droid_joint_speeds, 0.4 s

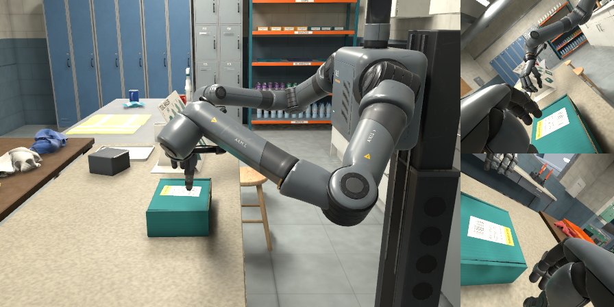R joints 24 57 -23 107 80 -54 -22, 602 -208 922, 13 16 -98, 61 77 21, 20, tips 17 28 124, 25 65 125, 6 65 124, -14 66 121. L joints 24 46 -10 106 101 -76 -47, 540 148 969, 3 -38 -93, -15 91 -38, 63, tips 17 -7 124, 27 -86 125, 6 -86 125, -16 -86 121. Torso joints 649. Base. Camera 413 1154 1325, 2 -96 -29, -100 -2 0

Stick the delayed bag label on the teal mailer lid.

[0.00, 0.00, 0.00, 0.01, -0.01, 0.00, 0.01, 0.79, 0.000, 0.000, 0.000, 0.000, 0.000, 0.000, 0.000, 0.000, 0.000, 0.000, 0.000, 0.000, 0.00, 0.00, 0.01, 0.00, 0.00, 0.00, 0.00, 0.35, 0.000, 0.000, 0.000, 0.000, 0.000, 0.000, 0.000, 0.000, 0.000, 0.000, 0.000, 0.000, 0.000, 0.000, 0.000, 0.000]
